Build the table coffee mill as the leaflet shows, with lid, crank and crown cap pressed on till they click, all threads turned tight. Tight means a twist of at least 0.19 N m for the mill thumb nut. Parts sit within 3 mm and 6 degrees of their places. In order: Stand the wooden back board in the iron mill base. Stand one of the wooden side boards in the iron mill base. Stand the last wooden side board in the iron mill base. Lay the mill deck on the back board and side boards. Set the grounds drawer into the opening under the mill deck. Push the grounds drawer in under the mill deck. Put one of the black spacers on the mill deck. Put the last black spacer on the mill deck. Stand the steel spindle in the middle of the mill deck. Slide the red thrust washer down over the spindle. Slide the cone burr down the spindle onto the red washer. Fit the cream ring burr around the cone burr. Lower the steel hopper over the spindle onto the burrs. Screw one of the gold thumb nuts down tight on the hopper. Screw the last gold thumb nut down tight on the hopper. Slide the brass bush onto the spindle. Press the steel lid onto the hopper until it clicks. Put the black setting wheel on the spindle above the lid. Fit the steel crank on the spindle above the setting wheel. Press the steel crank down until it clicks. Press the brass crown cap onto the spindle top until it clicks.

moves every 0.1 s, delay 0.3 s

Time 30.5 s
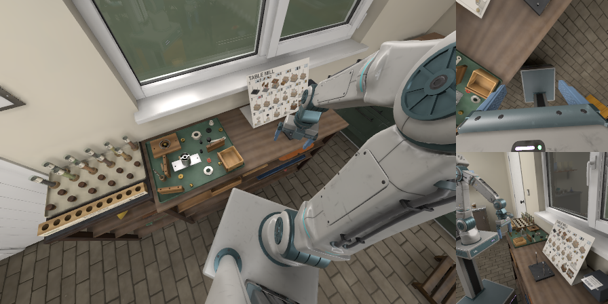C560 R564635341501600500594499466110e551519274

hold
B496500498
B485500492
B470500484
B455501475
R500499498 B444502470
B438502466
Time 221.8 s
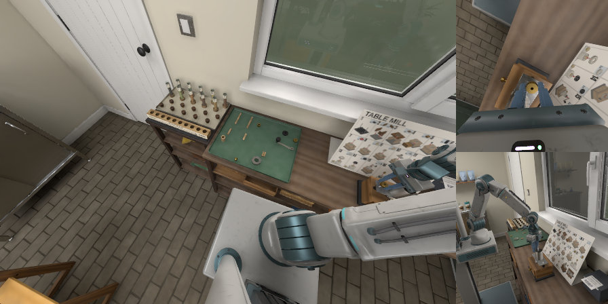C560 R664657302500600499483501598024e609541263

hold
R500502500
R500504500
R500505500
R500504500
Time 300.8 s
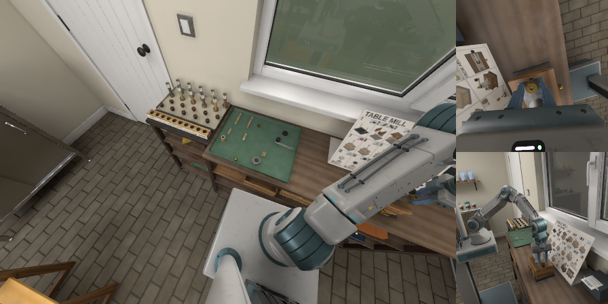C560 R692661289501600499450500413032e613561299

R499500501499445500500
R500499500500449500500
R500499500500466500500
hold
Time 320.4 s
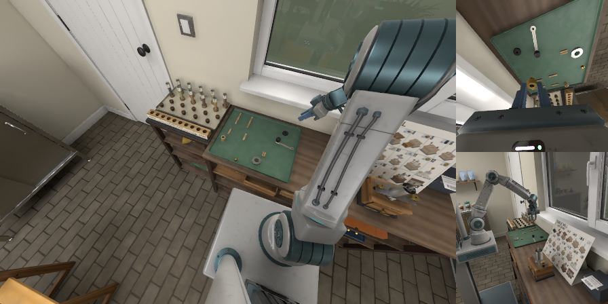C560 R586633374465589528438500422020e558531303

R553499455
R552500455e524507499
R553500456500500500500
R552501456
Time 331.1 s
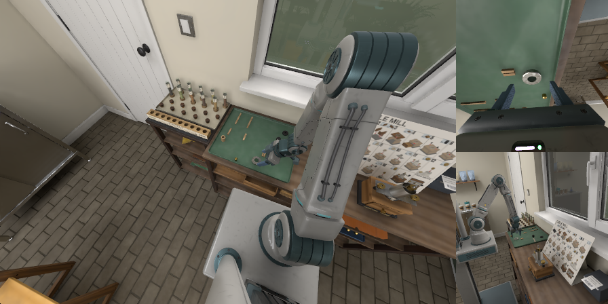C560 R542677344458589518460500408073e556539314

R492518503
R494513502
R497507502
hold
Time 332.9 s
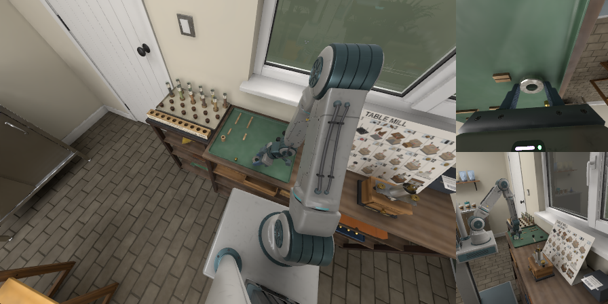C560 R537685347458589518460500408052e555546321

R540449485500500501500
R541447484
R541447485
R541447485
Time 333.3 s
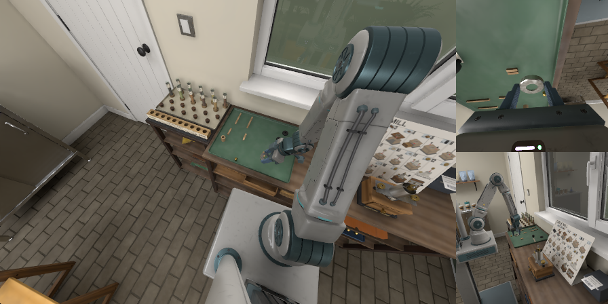C560 R547670343459589518460500408052e557534307

R544449485500499500500
R548453483
R553462482
R558472480
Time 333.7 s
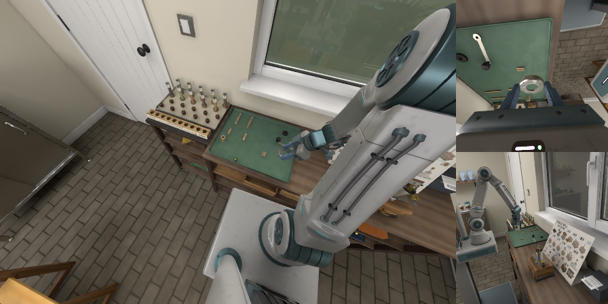C560 R564649337458589518460500408052e557523287

R563483479
R565493477e522509518
R566499477500500500500
R566500477
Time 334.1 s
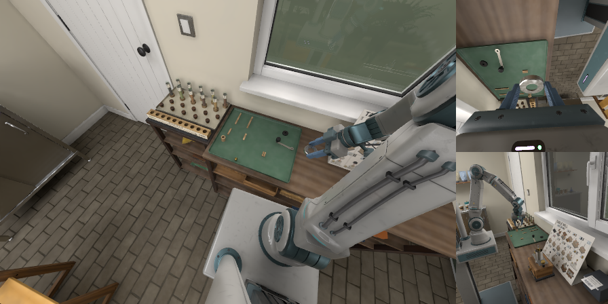C560 R585633329459589518461500408052e559520277

R566500477
R566501476
R566502477
R566502477
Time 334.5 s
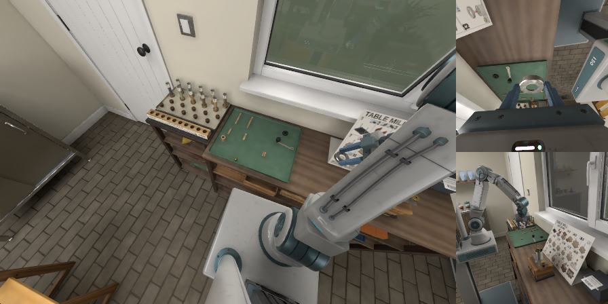C560 R612631320458589518461500408052e570525285

R565503477
R564505477500500499500
R560505478
R555505480
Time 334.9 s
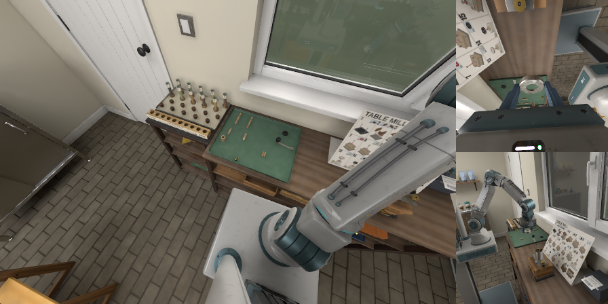C560 R638631310458589517461499408052e587534291

R546504483
R538503487
R528502490
R520502493
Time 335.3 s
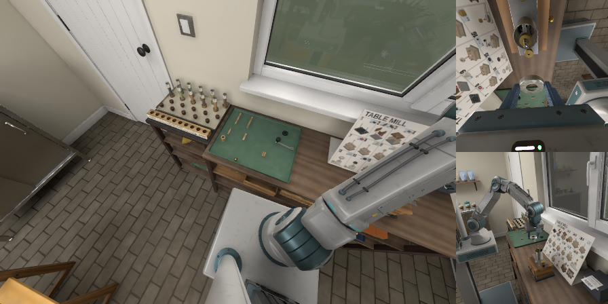C560 R662633301458589517461499408052e605547291

R512502496
hold
hold
hold
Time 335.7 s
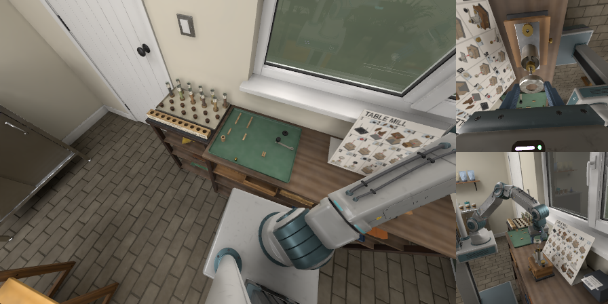C560 R675634297458589517461499408052e615555288

R500499500
hold
hold
hold
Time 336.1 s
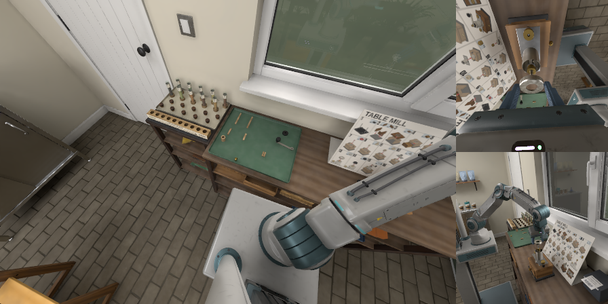C560 R676634296458589517461500408052e616556287

R501502500
R501505499
R501508499e502505504
R500511500
R500516501
R500520500
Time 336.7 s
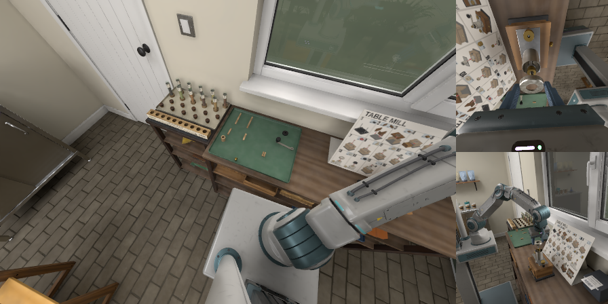C560 R677636296458589517461500408052e616557287

R500520499
R500515500
R500508500
hold
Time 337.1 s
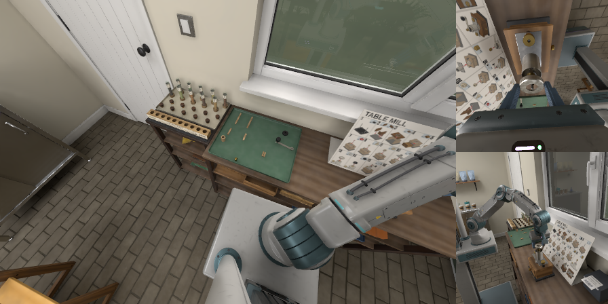C560 R677642296458589517461499408052e618560289

hold
hold
hold
hold
hold
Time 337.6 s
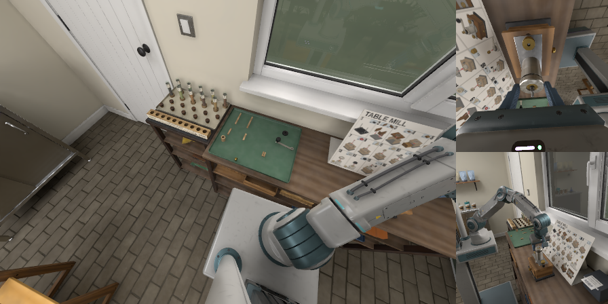C560 R677645296458589518461500408052e619561289

R500502500
R500504500
R500506501
R500507501500499499500
R500506500
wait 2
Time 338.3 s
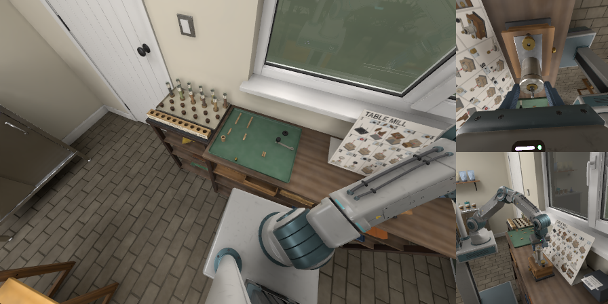C560 R677646296458589518461500408052e619562289

R501500500
R501496500
hold
R501499501
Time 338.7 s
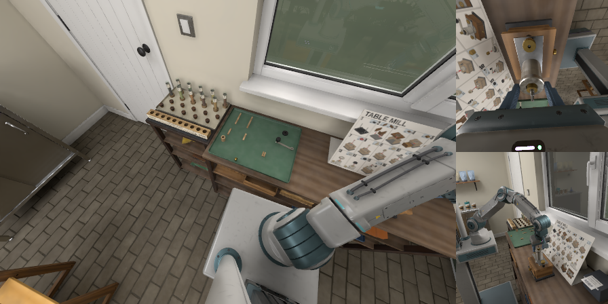C560 R676648296459589517461500408052e619562289

R499500502
hold
R498500501
R497500500
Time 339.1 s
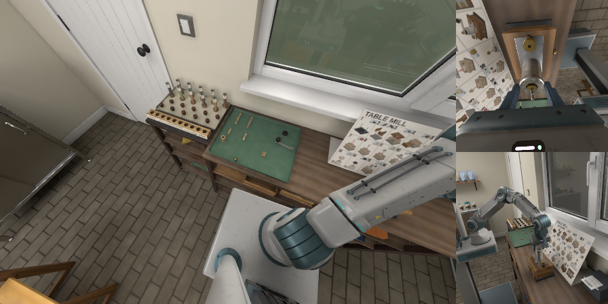C560 R677647296459589517462500408052e619562289

R497500499
R498500499
R500500499
hold
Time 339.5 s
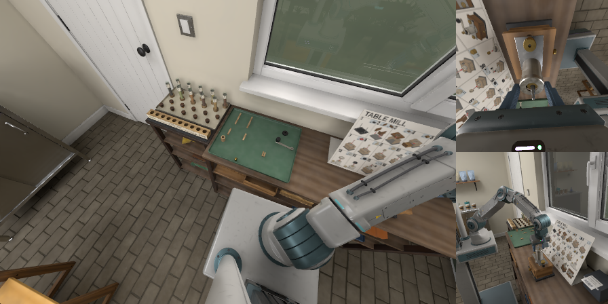C560 R677647296459590517462500408052e618561290

R501500499
R502500500
R501500501
R499500501
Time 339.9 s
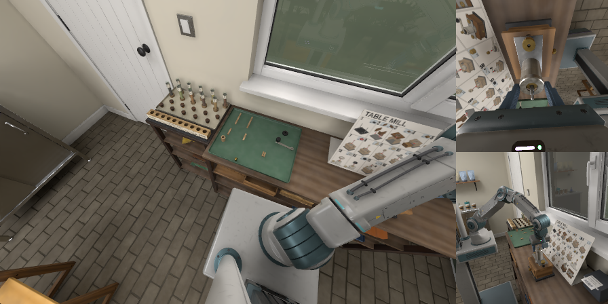C560 R677647296459589517462500408052e618561289

hold
hold
hold
R500501500
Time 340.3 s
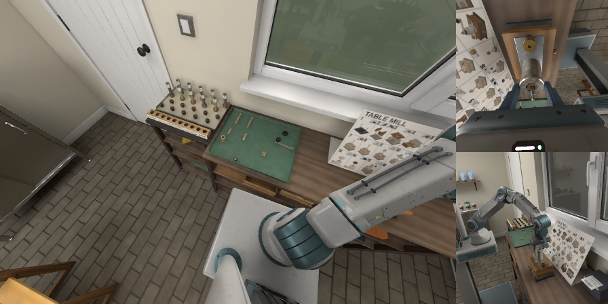C560 R677647296459589517461500408052e619562289

R500502500
R500502500
hold
hold
R500503500
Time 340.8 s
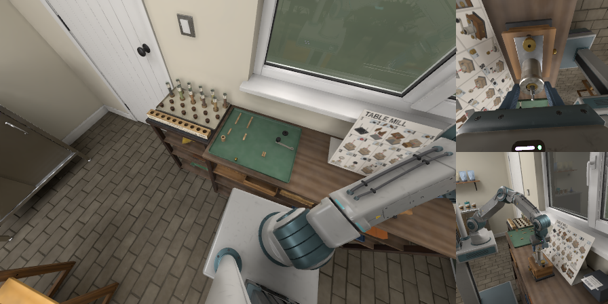C560 R677647296459589517462500408052e619562289

R500505500
R500507501
R500507501
R501508501
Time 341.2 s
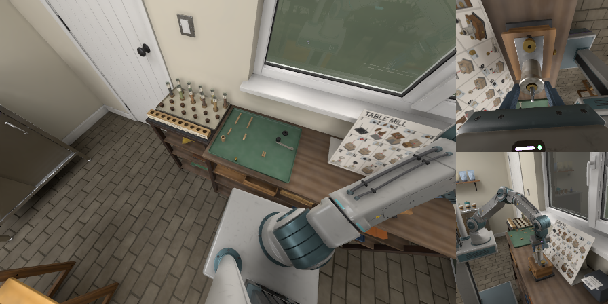C560 R677648296459589517462500408052e619562289

R501509500
R501508501
hold
R501507501
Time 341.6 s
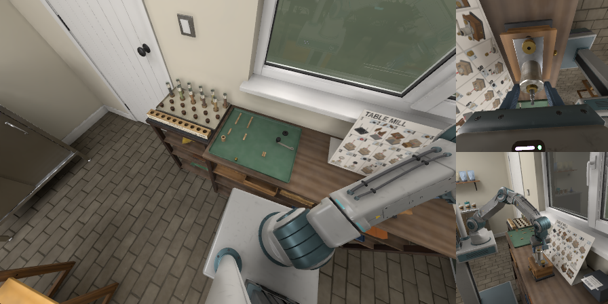C560 R677650296458589517462500408052e620563290

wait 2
R501504501
R501501501
R501499501
R501497501
hold
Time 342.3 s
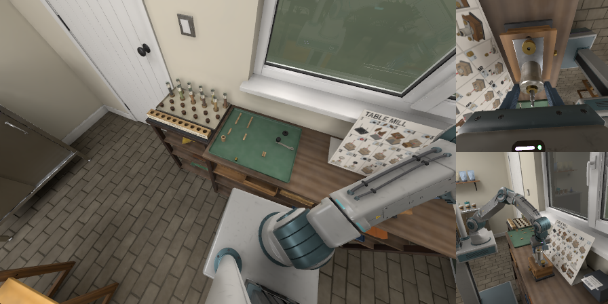C560 R677650296458589517461500408052e620563290

hold
R501497501500500500510
R501497501500500500509
hold
hold
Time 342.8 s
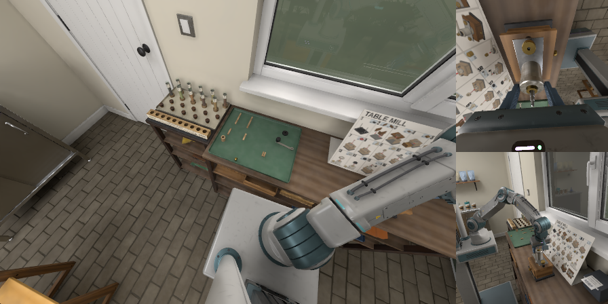C560 R676650296458589517461500408052e619563289

R500495500
R499486500
R499478500
R500475500
